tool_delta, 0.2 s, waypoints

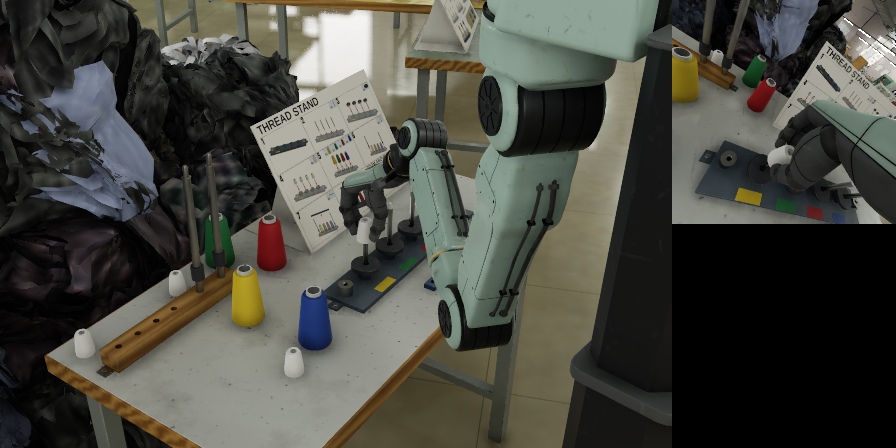R 47 810 1340, 0 100 2, -67 -1 74, 24, tips 20 32 148, 31 75 150, 9 74 150, -13 51 67. Camera 1695, -1 51 86, 100 1 0

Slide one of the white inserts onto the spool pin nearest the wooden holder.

R500500535500500500485t501510498i499494498m500494498r500500500
